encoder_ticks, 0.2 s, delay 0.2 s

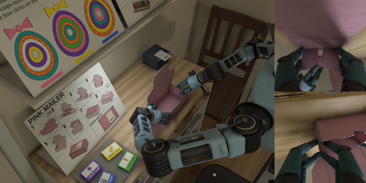R joints 42 45 -72 130 -161 78 173, 446 -87 63, 61 15 -78, 1 98 20, 6, tips 19 -11 129, 19 11 130, -19 8 128, -19 -4 127. L joints 74 52 -105 95 -45 38 7, 455 85 29, -1 -77 -64, 100 -1 0, 80, tips 19 48 132, 19 -47 133, -19 -56 133, -19 58 132. Torso joints 702. Base. Camera 46 809 1066, 41 -54 -73, -80 -60 -1
2530,2564,1225,3523,211,2940,4020,6,19,-11,129,19,11,130,-19,8,128,-19,-4,127,2896,2635,848,3124,1539,2483,2130,80,19,48,132,19,-47,133,-19,-56,133,-19,58,132,702,0,0,2048

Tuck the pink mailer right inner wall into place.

2514,2567,1244,3518,224,2929,4009,0,19,-5,127,19,-4,122,-19,-4,123,-19,2,124,2882,2639,858,3119,1552,2487,2109,65,19,29,132,19,-15,130,-19,-21,134,-19,22,133,701,0,0,2048
